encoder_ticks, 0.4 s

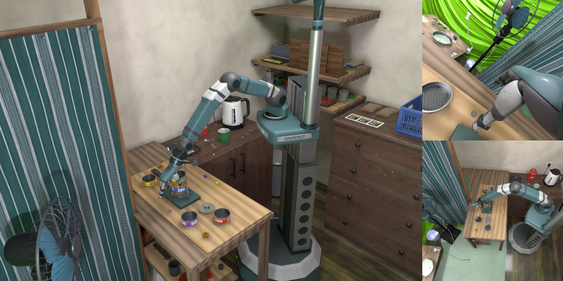R joints -26 57 80 7 -2, 669 318 150, 0 -2 -100, 88 47 -1, 69, tips 15 -12 123, 16 101 125, 6 43 74. Torso joints 792. Base. Camera 659 1692 1116, -13 -88 -46, -98 17 -5
1748,2693,2954,2129,2025,69,15,-12,123,16,101,125,6,43,74,792,0,0,2048

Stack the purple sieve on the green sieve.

1672,2717,3009,2044,2047,69,15,-12,123,16,105,123,6,43,74,792,0,0,2048
